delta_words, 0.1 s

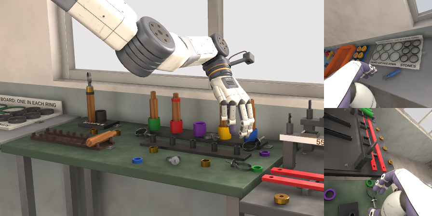R 178 337 1232, 1 100 -2, 37 -2 -93, 36, tips 15 21 125, 24 72 125, 6 73 125, -9 40 66, -21 39 60. L -619 72 1462, 0 100 0, 23 0 -97, 96, tips 15 12 123, 21 -106 124, 4 -106 125, -13 -107 122, -28 -104 102. Base. Camera 1220, -1 22 98, 100 3 0

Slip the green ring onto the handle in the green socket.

R right 19 down 15 near 34 cw 10 open 1t500500500i500499500m500500500r500500500l500500500 L right 0 B500500500
